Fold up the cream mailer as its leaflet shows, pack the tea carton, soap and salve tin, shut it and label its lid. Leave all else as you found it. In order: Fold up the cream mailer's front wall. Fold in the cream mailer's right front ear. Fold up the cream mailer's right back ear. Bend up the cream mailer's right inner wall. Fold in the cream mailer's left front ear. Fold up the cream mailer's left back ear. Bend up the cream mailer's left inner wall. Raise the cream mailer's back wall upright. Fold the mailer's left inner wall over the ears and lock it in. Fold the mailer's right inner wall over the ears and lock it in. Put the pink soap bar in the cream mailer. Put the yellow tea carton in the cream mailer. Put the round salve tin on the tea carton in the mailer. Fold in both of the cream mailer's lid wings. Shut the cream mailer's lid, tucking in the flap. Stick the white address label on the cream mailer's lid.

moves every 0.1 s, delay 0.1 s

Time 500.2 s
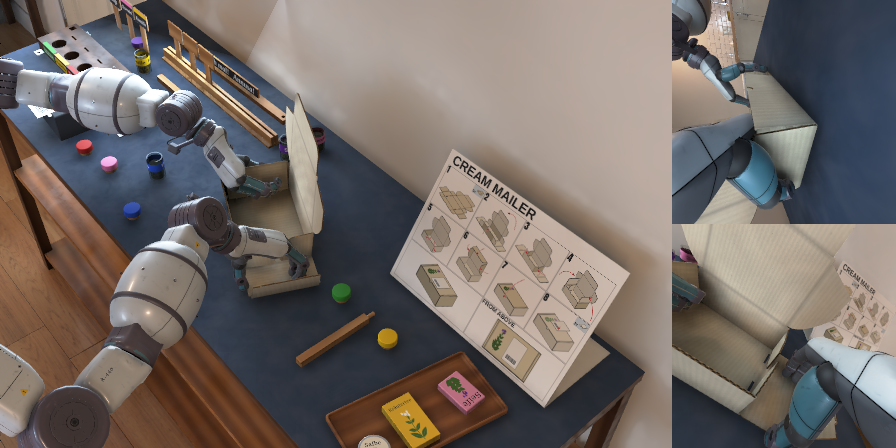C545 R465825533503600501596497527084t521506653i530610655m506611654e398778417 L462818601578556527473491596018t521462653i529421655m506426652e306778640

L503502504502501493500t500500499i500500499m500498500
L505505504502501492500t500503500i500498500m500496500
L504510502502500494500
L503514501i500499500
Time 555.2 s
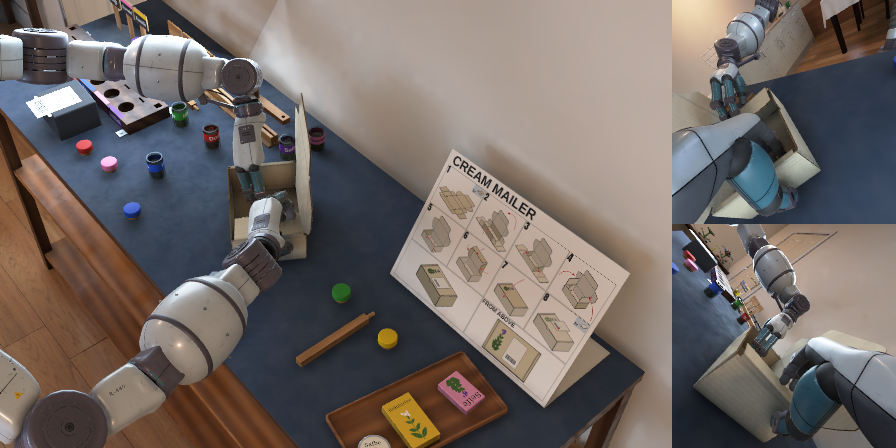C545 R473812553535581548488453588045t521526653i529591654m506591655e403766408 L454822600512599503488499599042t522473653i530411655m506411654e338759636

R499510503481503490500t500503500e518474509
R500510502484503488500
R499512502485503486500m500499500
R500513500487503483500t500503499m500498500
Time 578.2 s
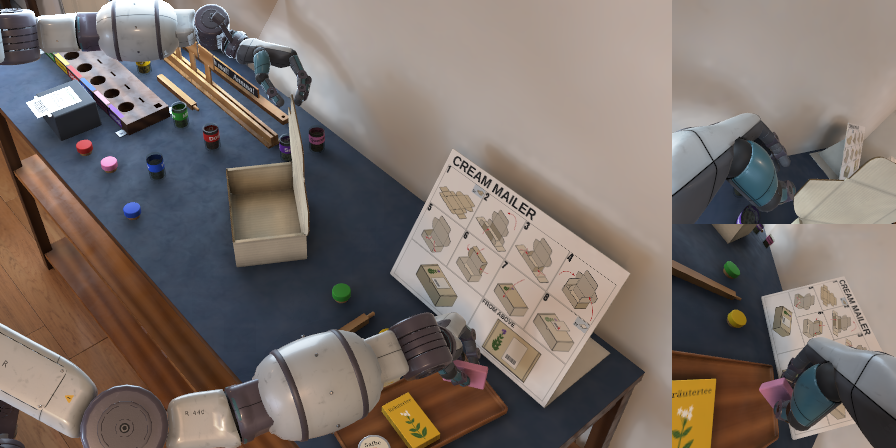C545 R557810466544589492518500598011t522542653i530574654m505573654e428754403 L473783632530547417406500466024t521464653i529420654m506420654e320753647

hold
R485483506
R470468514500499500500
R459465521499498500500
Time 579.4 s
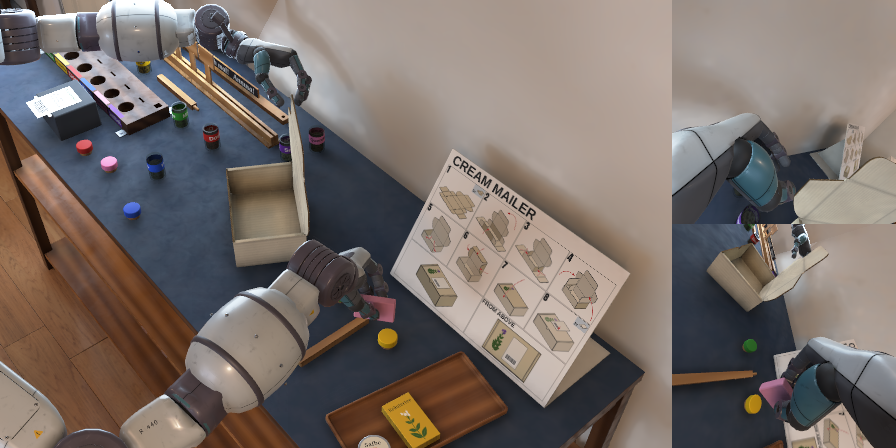C545 R514797494544590496508500600011t522542653i530574654m505573654e419755385 L473783632530547417406500466024t521464653i529420654m506420654e320753647

R448499540500496501500
R449499539500496501500
R450497539500495501500
R451498540500495501500
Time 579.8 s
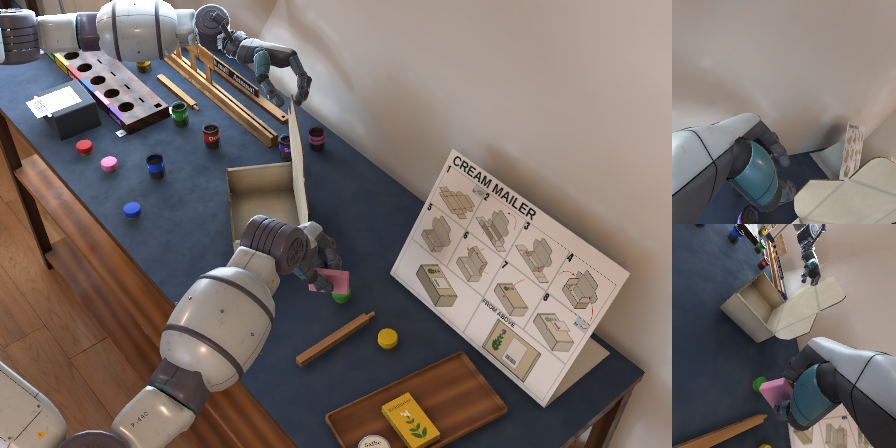C545 R493796510544590498502501600011t522542653i530574654m505573654e418759387 L473783632530547417406500466024t521464653i529420654m506420654e320753647

R452499542500495501500e505510518
R454500544500495501500e506510523
R457499546501494501500e507511528
R461499549501494502500
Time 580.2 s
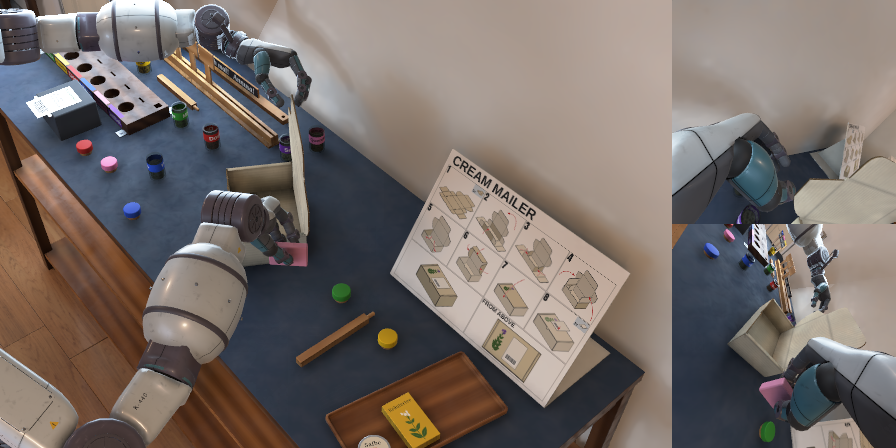C545 R473796528543590501495501600011t522542653i530574654m505573654e419763394 L473783632530547417406500466024t521464653i529420654m506420654e320753647

R466501551500495502500
R474502553500496501500
R481505553
R489514547
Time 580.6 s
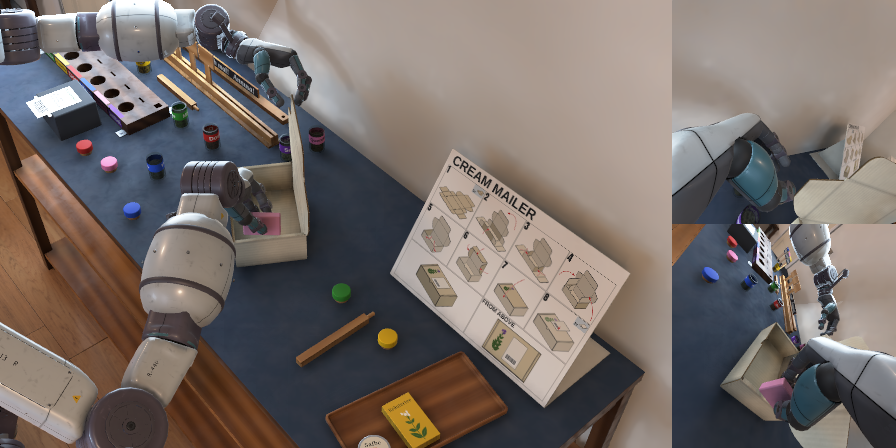C545 R460796549542591505489500599011t522542653i530574654m505573654e423769410 L473783632530547417406500466024t521464653i529420654m506420654e320753647

R495521538
R499530525
R500536514
R501540505
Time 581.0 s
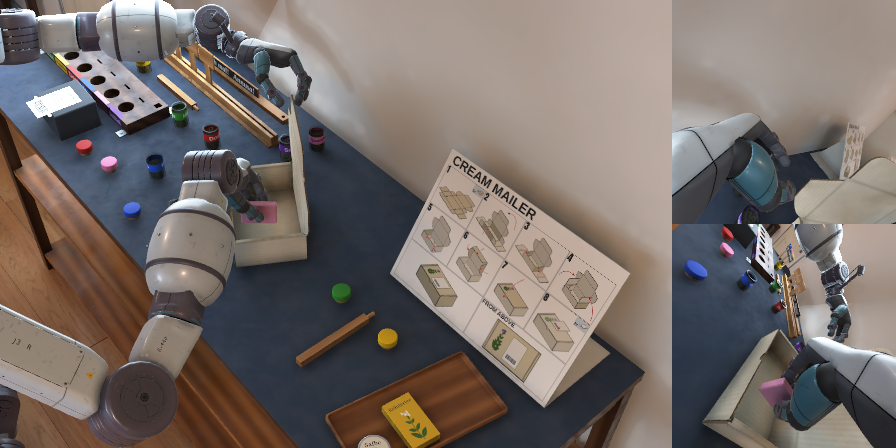C545 R458806563541591504488501599011t522542653i530574654m505573654e423774425 L473783632530547417406500466024t521464653i529420654m506420654e320753647

R502538501
R501528499
R500516499t501509497i500494498m501496498
R500507500t500503499i500498499m500499499
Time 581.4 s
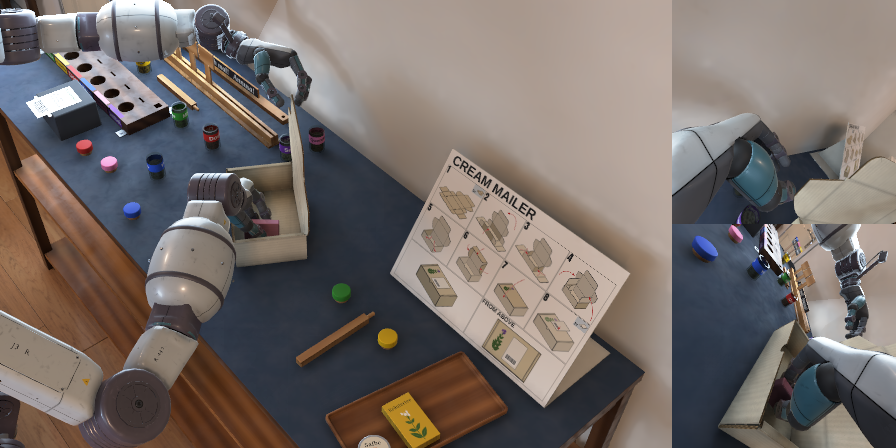C545 R458819563542591505488500599011t522542653i530574654m505573654e419780426 L473783632530547417406500466024t521464653i529420654m506420654e320753647

Rt500499500i500501500m500501500
R500500500
Ri500501500m500501500
Rt500499500i500501500m500501500
Rt500497500i500503500m500503500
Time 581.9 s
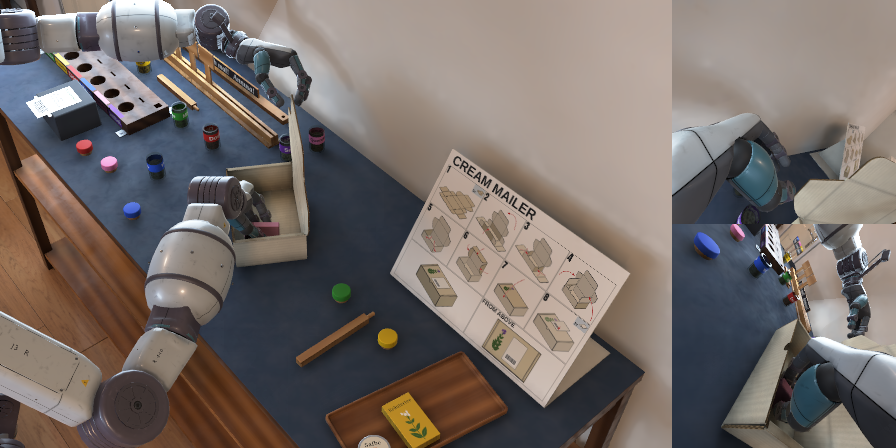C545 R458820563542591505488500599014t521540653i530575654m506574654e418780426 L473783632530547417406500466024t521464653i529420654m506420654e320753647

Rt500494500i500506500m500507500
Ri500505500
hold
hold
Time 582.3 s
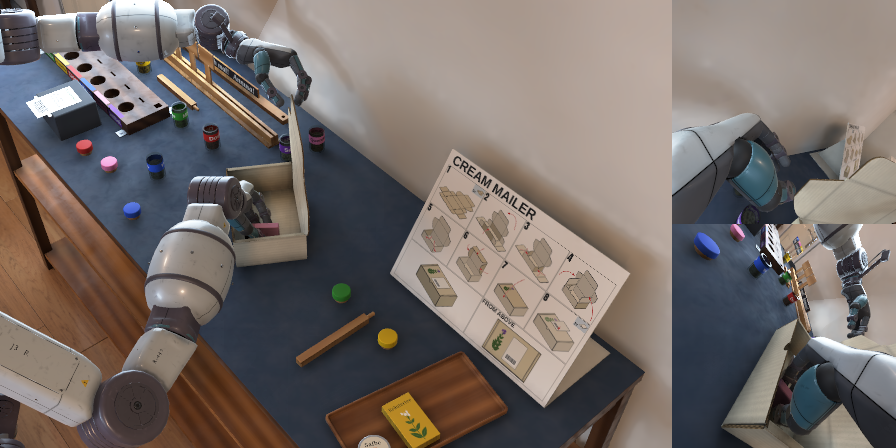C545 R458820563542591505488500599025t521535653i530581654m505581654e418780426 L473783632530547417406500466024t521464653i529420654m506420654e320753647

hold
hold
R500480498
R500462494500501501500t500498500i500503500m500502500
R501453485501506502500t500494500i500506500m500506500
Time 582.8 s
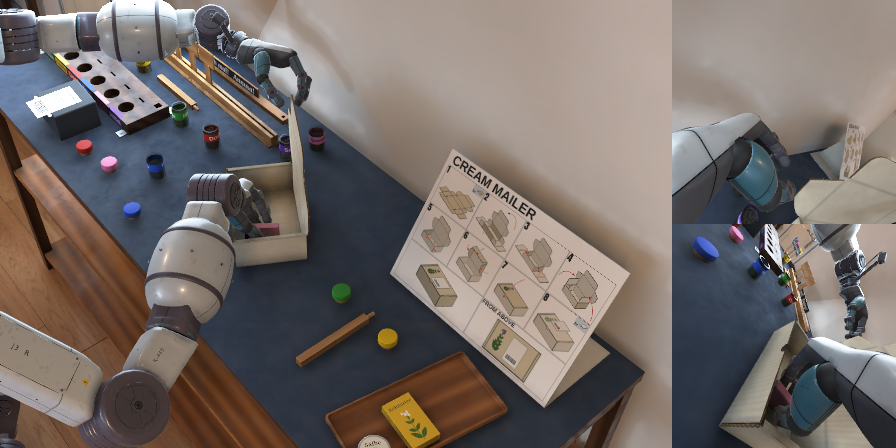C545 R458815563542591505488500599027t521534653i530581654m505582654e418780425 L473783632530547417406500466024t521464653i529420654m506420654e320753647

R501463475502512505500t500498500i500502500m500502500e504490481
R504472463503519507500t500496500i500503500m500504500
R508481453504523509500t500494500i500506500m500506500
R513490446504525509500t500491500i500509500m500509500
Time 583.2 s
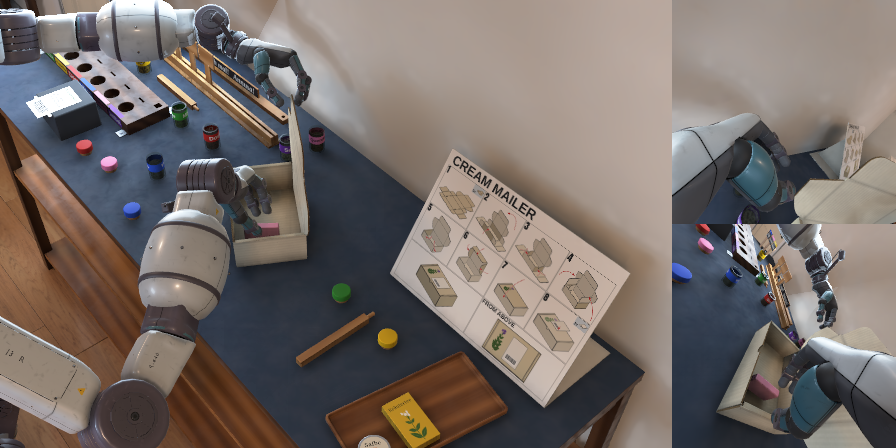C545 R459801551535594501508496600037t521529653i530586654m505587654e420775419 L473783632530547417406500466024t521464653i529420654m506420654e320753647

R518495443504525509500t500490500i500510500m500510500
R524498442504522508500t500489500i500511500m500510500
R530500443503519507500t500489500i500511500m500510500
R534501444502516506500
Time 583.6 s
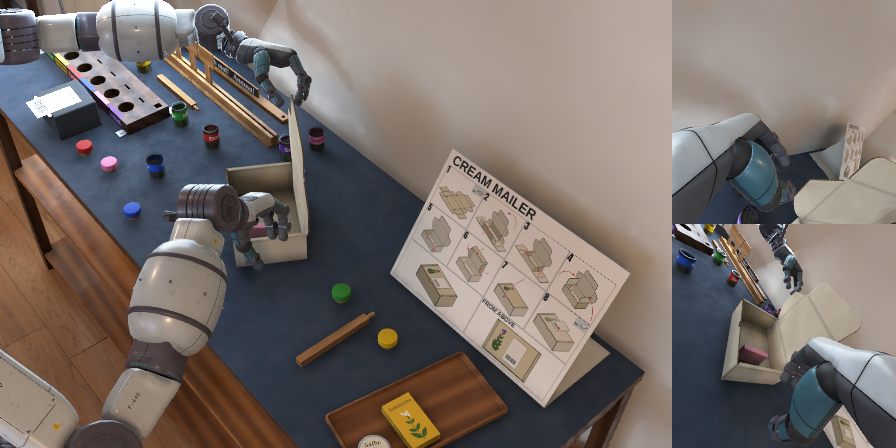C545 R467799528523597497540493591063t521517653i530600654m505600654e414776402 L473783632530547417406500466024t521464653i529420654m506420654e320753647

R537501447502514505500e492487467
R540502449501513504500e494485471
R542501450501511504500
R543501451502510504500
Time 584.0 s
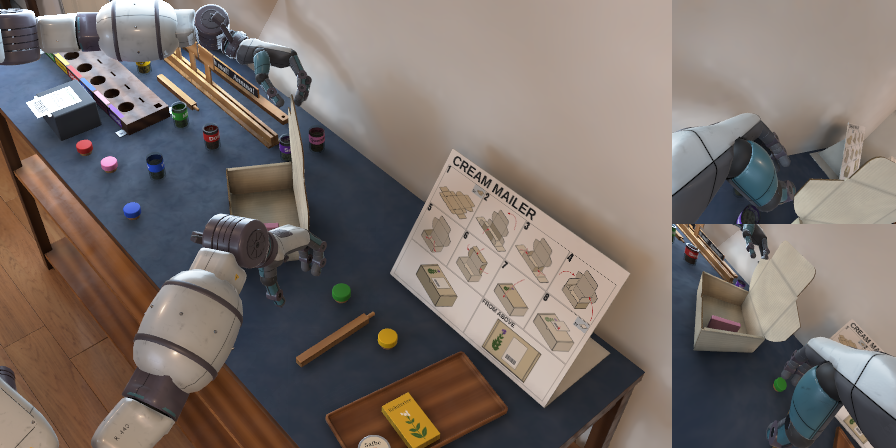C545 R482800507515599496558495581073t521511653i530605654m505605654e411772389 L473783632530547417406500466024t521464653i529420654m506420654e320753647

R543502451502510503500
R544502452501511503500
R544501451501511503500
R544502452502510503500
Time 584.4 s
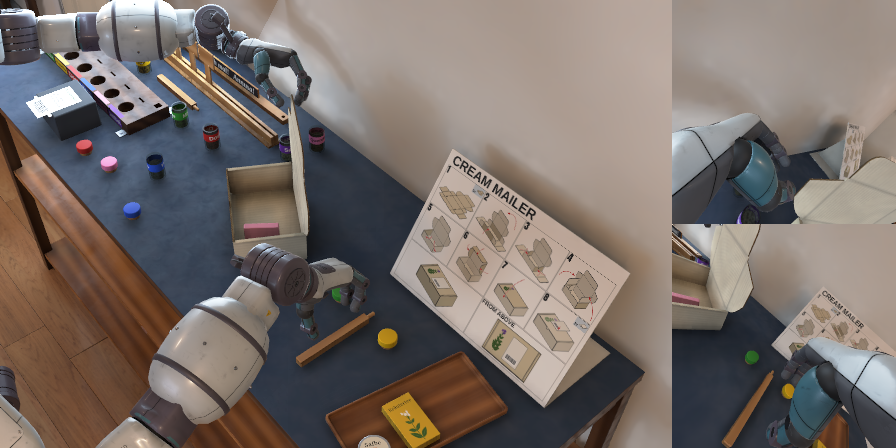C545 R500800487509600497569496572073t521511653i530605654m505605654e409767381 L473783632530547417406500466024t521464653i529420654m506420654e320753647

R544502452502510503500
R544502451502510503500
R543502452501510503500
R538508458501509503500e506492501
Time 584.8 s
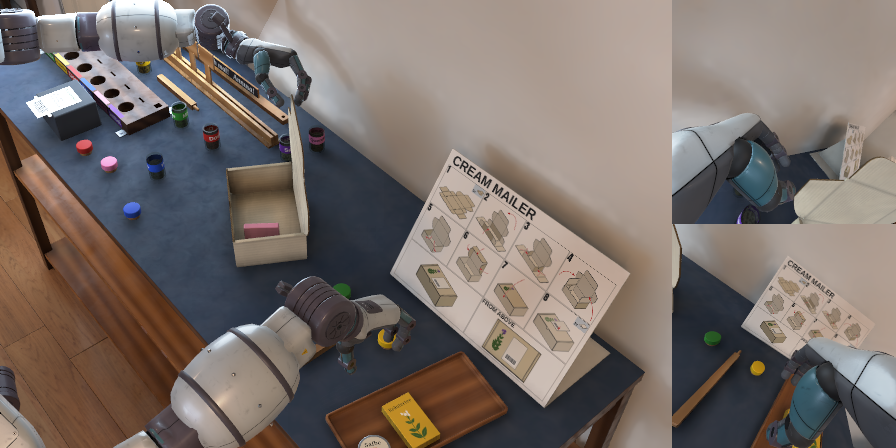C545 R518801467503600499579498561073t521511653i530605654m505605654e410763379 L473783632530547417406500466024t521464653i529420654m506420654e320753647

R531515466501508502500
R522526476500506501500
R514532485500503501500
R507524493500501500500
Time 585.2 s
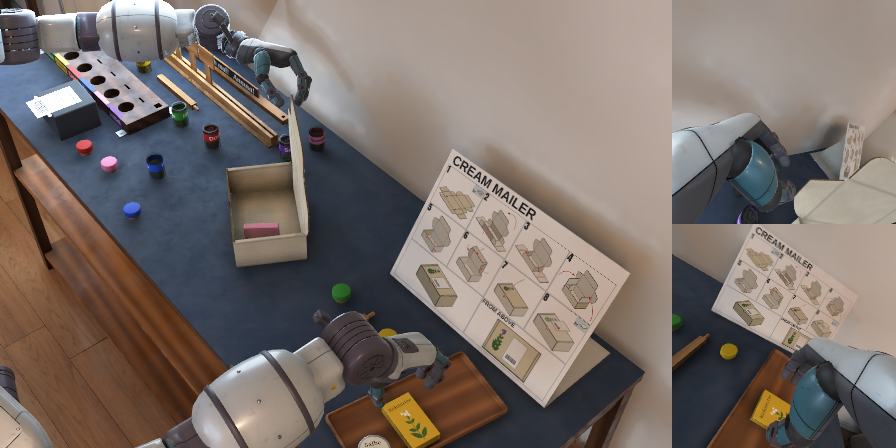C545 R530809454499600500585501553073t521511653i530605654m505605654e412762380 L473783632530547417406500466024t521464653i529420654m506420654e320753647

hold
R500500501
hold
hold
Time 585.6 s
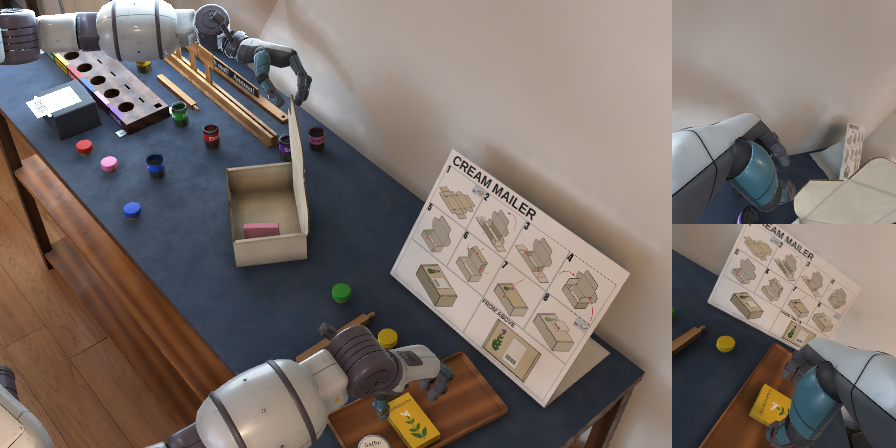C545 R531813453499600500585500553073t521511653i530605654m505605654e412763382 L473783632530547417406500466024t521464653i529420654m506420654e320753647

R500500500
R502505497
R505515492
R505523491
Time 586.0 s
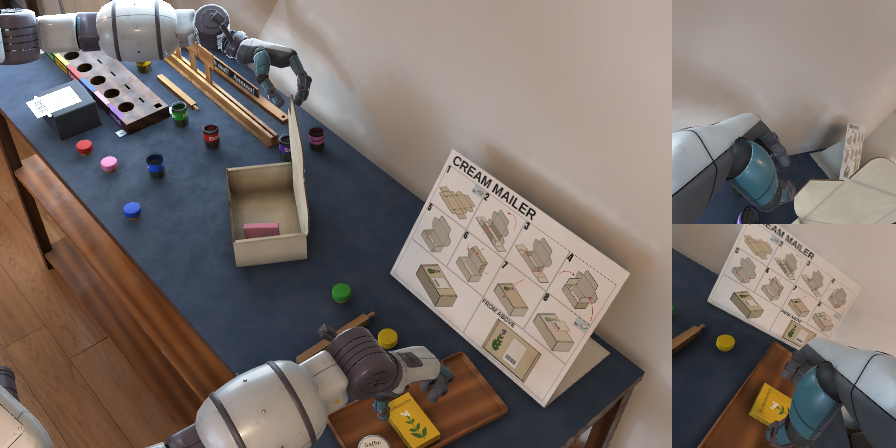C545 R531814452500600500585500553073t521511653i530605654m505605654e412764382 L473783632530547417406500466024t521464653i529420654m506420654e320753647

R504526493
R502521497
R500514499
R500506500t500506500i500496500m500497500
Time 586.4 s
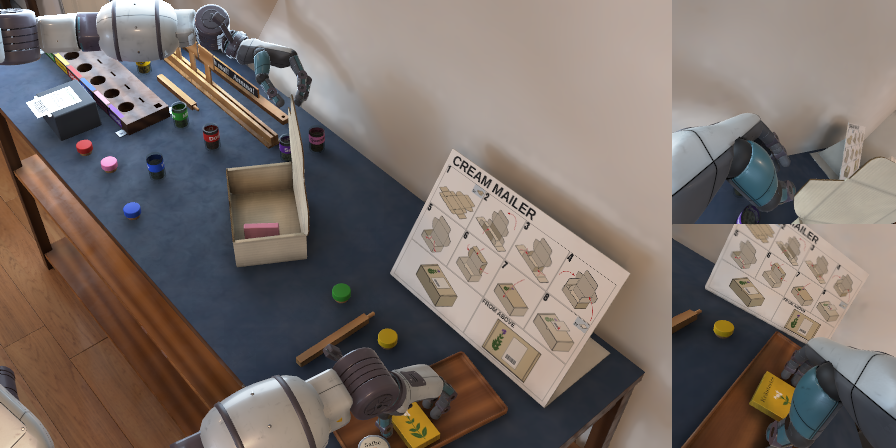C545 R533823450499600500585501553073t521511653i530605654m505605654e411766384 L473783632530547417406500466024t521464653i529420654m506420654e320753647

R500503500t500508500i500494500m500495500
R500503500
Rt500504500i500495500m500495500
Rt500503500i500495500m500495500
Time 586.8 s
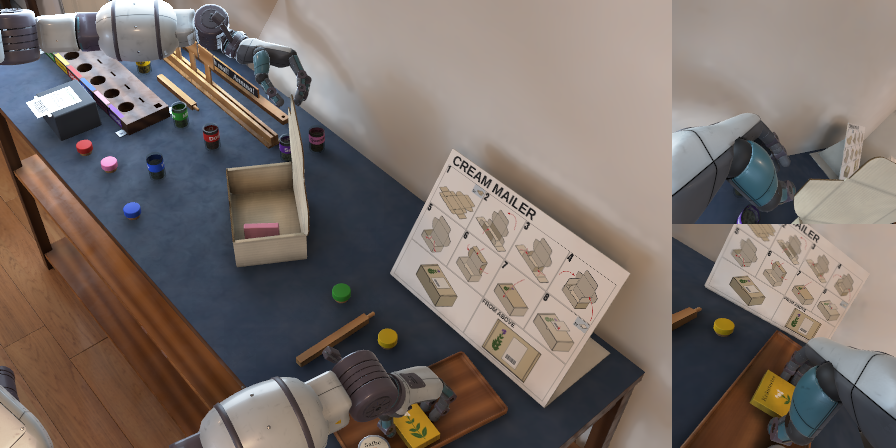C545 R533824450500600500585500553062t521518653i530600654m505601654e411767384 L473783632530547417406500466024t521464653i529420654m506420654e320753647

Ri500495500m500495500
Rt500504500i500495500m500495500
Rt500504500i500495500m500495500
Rt500499500i499500500m500495500
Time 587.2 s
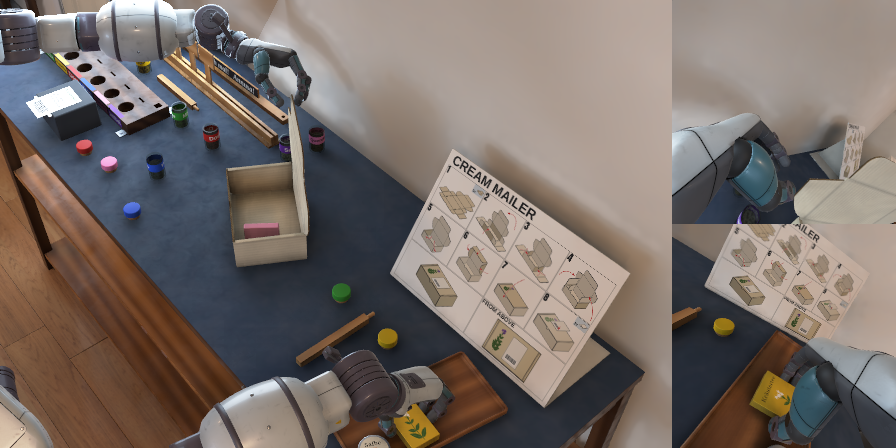C545 R533824450500600500585500553056t521519653i530595655m505596654e411767384 L473783632530547417406500466024t521464653i529420654m506420654e320753647

Rt500502500i500499500m501500500
R500494500t501506500i500497500
R499478500t501510499i500495499m500499499
R500471500
R500480500t500509499i500493499m500496499
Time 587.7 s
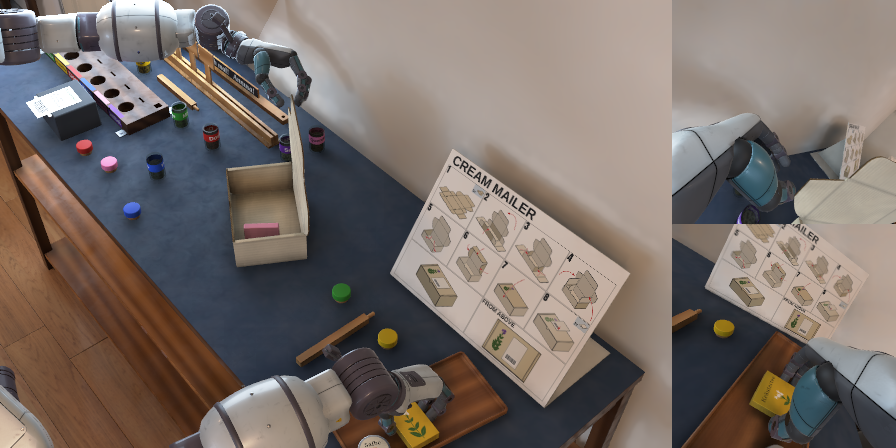C545 R533821450500600500585500553054t521520653i530594655m506595654e411766383 L473783632530547417406500466024t521464653i529420654m506420654e320753647

hold
R500501500m500496500
hold
hold
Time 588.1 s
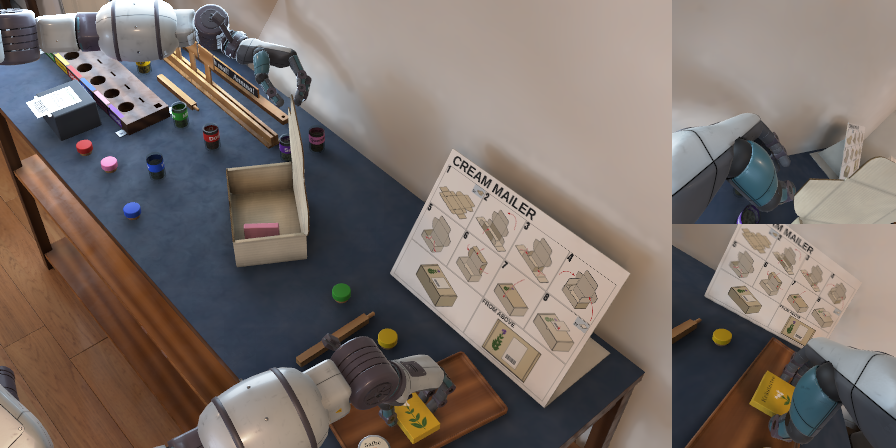C545 R533816450500600500585500553053t521521653i530594654m506595654e412764382 L473783632530547417406500466024t521464653i529420654m506420654e320753647

R489482506500501500500
R477466514
R468463525500502500500e494491484
R463476534500503500500
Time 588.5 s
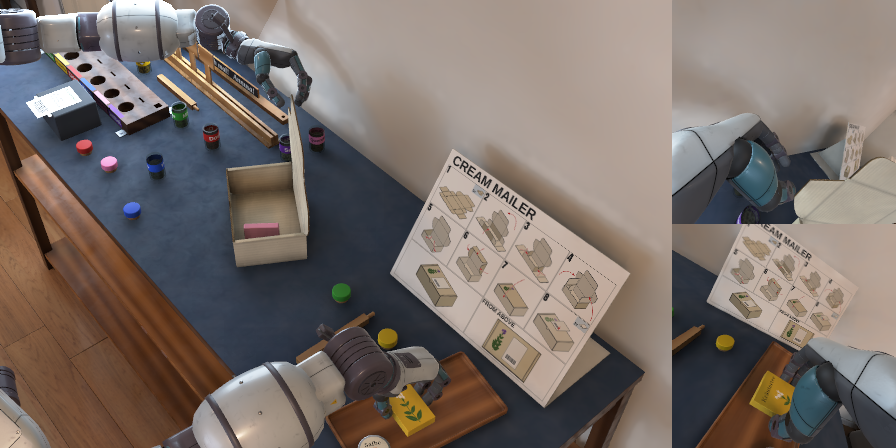C545 R529810453500600500585500552053t521521653i530594654m506594654e410763379 L474783632530547417406500466024t521464653i529420654m506420654e320753647

R460487545500504501500
R459493550500505501500
R458497553500505501500
R456498553499505500500
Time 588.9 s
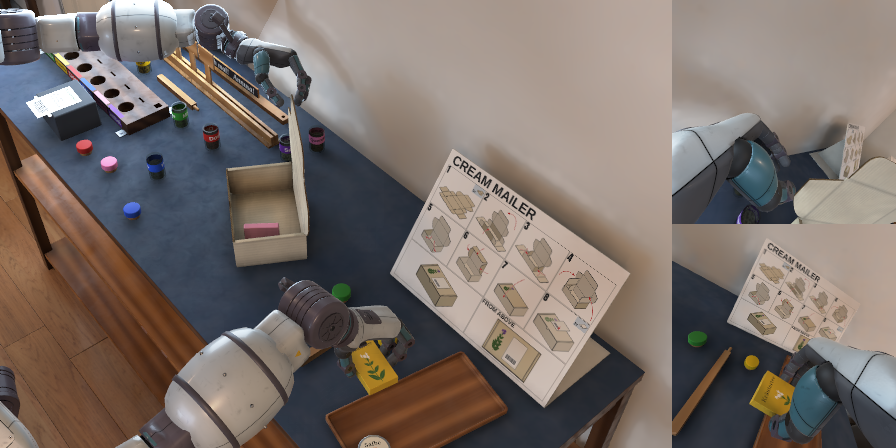C545 R513802469500600500588500547053t521521653i530594654m506594654e408764378 L473783632530547417406500466024t521464653i529420654m506420654e320753647

R456497553499504500500
R457496554500504501500
R457497553500505501500e506517528
R457498553500505501500e506517531
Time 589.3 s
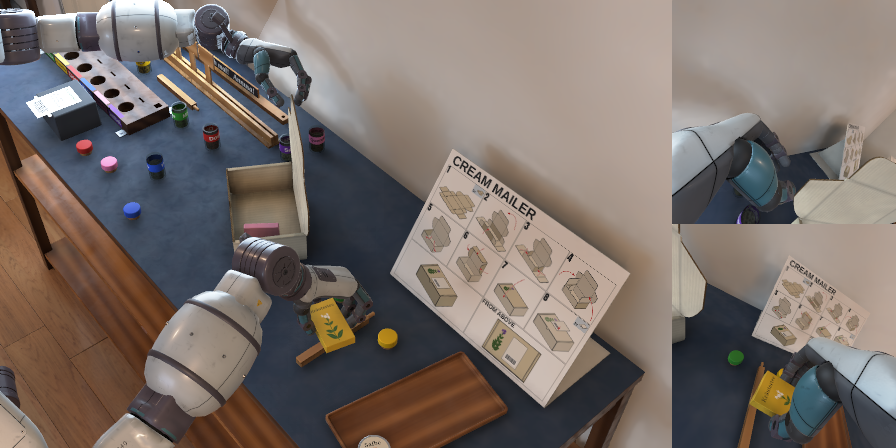C545 R495801490500600500591500541053t521521653i530594654m506594654e409772386 L473783632530547417406500466024t521464653i529420654m506420654e320753647

R457497553500504500500e506518535
R457496553500504500500e506519541
R457497554500505500500e506519545
R460497554500506501500e506517550
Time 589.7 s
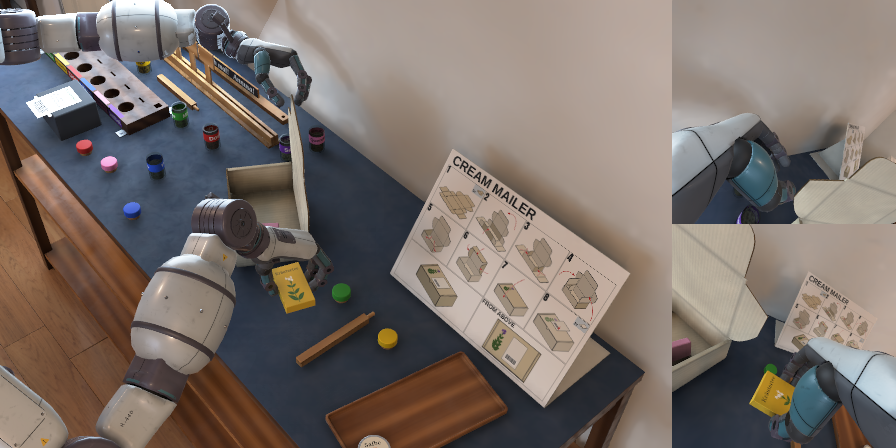C545 R477800512500600500594500535053t521521653i530594654m506594654e411779400 L473783632530547417406500466024t521464653i529420654m506420654e320753647

R465498557499507501500e506516558
R472499559499509501500e506514564
R480500563500509500500e506510569
R487501565500509500500e505505571
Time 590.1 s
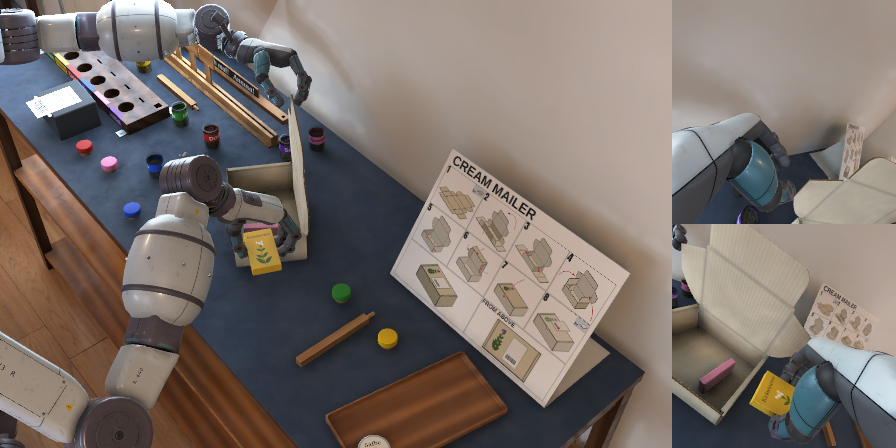C545 R462799535499600500597501525053t521521653i530594654m506594654e413786423 L473783632530547417406500466024t521464653i529420654m506420654e320753647

R492501567500506500500e504500571
R494502568500504500500e502495568
R495504566e500493562
R496507563e497492556
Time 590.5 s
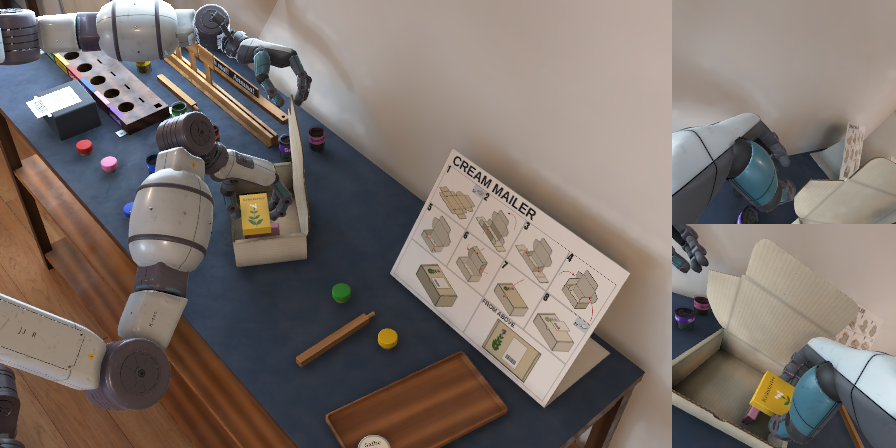C545 R458799562499600500599501515053t521521653i530594654m506594654e414786451 L473783632530547417406500466024t521464653i529420654m506420654e320753647

R498515552
R501523540
R503532524
R504538513
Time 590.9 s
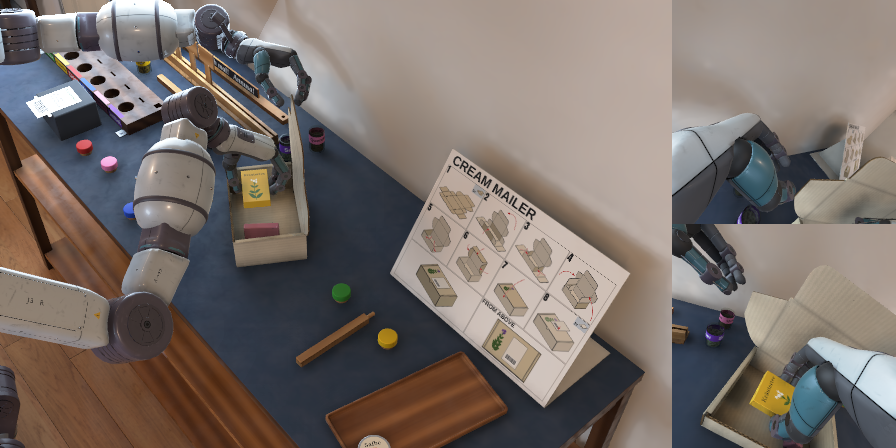C545 R456805584499600499599501515053t521521653i530594654m506594654e412784471 L473783632530547417406500466024t521464653i529420654m506420654e320753647

R503542504e491511496
R502540500e493510493
R502529498
R501516499t501507499i500496499m500497499
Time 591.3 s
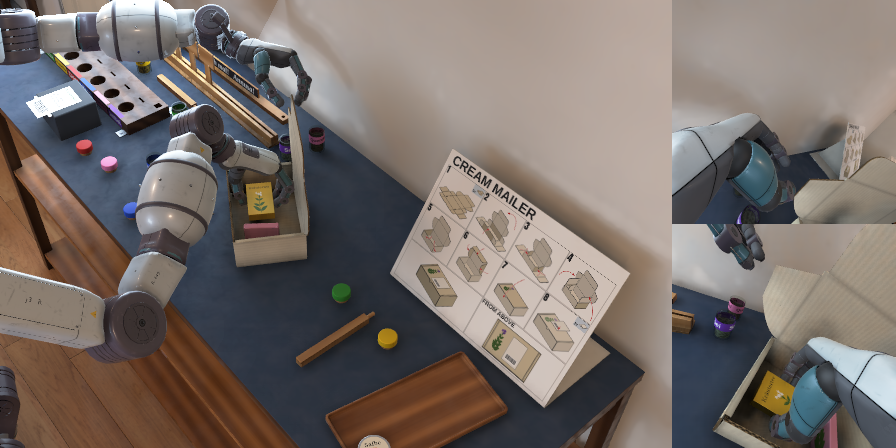C545 R457820587499600500599501515053t521521653i530594654m506594654e408787472 L473783632530547417406500466024t521464653i529420654m506420654e320753647

R501505500t500502500i500499500m500499500
R500503499t500499500i500501500m500501500
hold
Ri500501500m500502500
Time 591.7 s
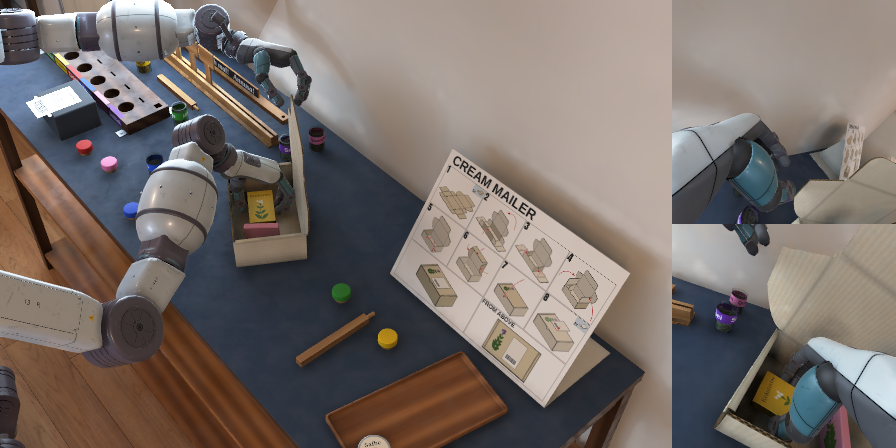C545 R457824587500600500599500515055t521519653i530594654m506594654e407789471 L473783632530547417406500466024t521464653i529420654m506420654e320753647

Rt500499500i500501500
Rt500497500i500504500m500504500
Rt500496500i500505500m500506500
Ri500506500
Rt500499500m500504501
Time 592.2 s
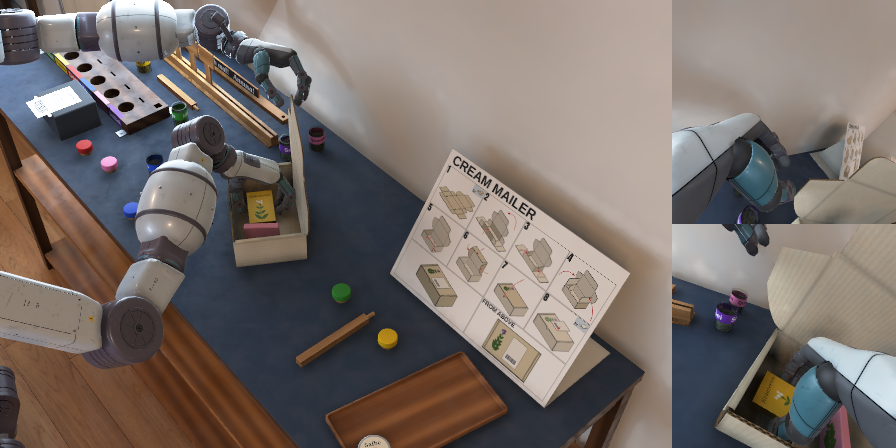C545 R457824587500600500599500515061t521516653i530597654m506598654e407789471 L473783632530547417406500466024t521464653i529420654m506420654e320753647

Ri500503500
hold
Ri500499500
Ri500498500
hold
R500498500
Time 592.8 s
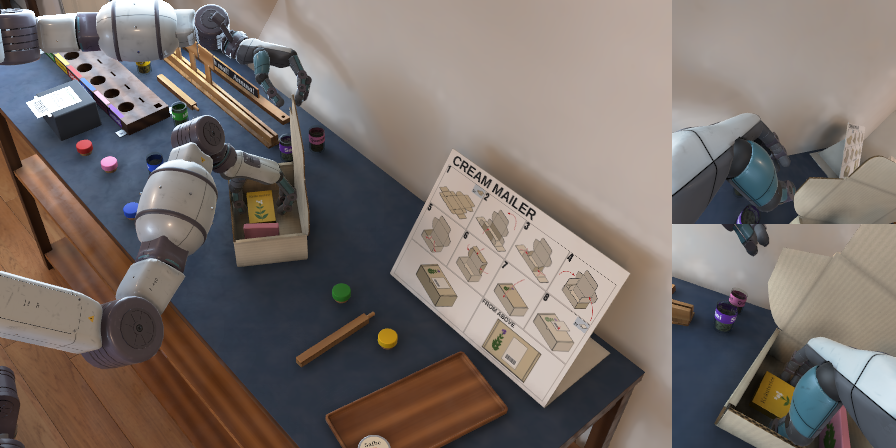C545 R457824587500600500599500515065t521515653i530600654m506601654e407789471 L473783632530547417406500466024t521464653i529420654m506420654e320753647

R500480501
R501460501m499500500
R500450496m500499500
R499456486e514488494
